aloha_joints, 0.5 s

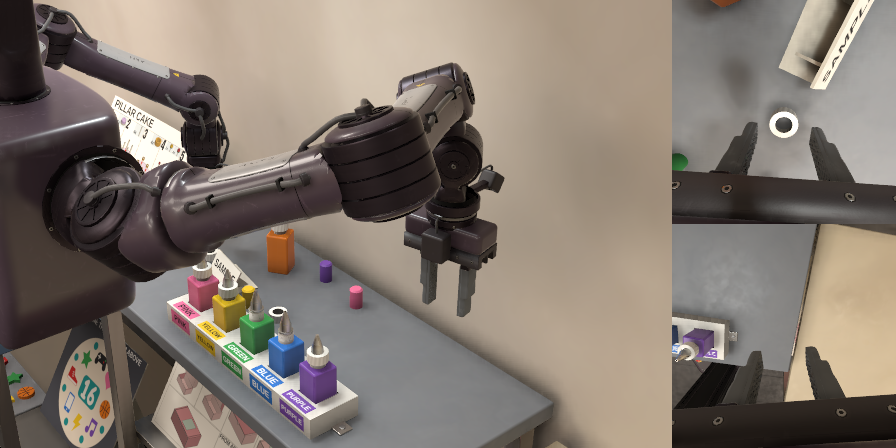R joints 133 56 -131 105 -81 21 119, 465 -322 247, 0 0 -100, 23 -97 0, 42. L joints 98 51 -125 83 -61 8 -138, 511 356 45, 0 0 -100, -99 -16 0, 52. Torso joints 808. Base. Camera -328 -1072 920, 56 69 -46, 78 -63 0
[1.702, 0.892, -2.188, 1.450, -1.069, 0.139, -2.408, 0.47, 2.320, 0.976, -2.282, 1.830, -1.413, 0.362, 2.072, 0.38, 0.808, 0.000, 0.000, 0.000]

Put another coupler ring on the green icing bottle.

[1.630, 0.870, -2.190, 1.410, -1.002, 0.121, -2.404, 0.23, 2.321, 0.977, -2.282, 1.831, -1.413, 0.361, 2.072, 0.38, 0.808, 0.000, 0.000, 0.000]
